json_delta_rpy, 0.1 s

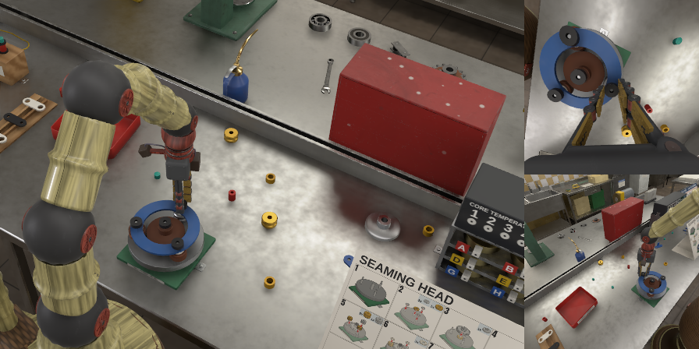R 466 189 121, -1 0 -100, 77 64 0, 27. Base. Camera -287 -689 1467, 52 44 -73, 68 -73 5

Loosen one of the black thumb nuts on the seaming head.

{"arm": {"rotation": {"roll": -0.1, "pitch": -0.3, "yaw": 11.9}, "grip": 0.15}}
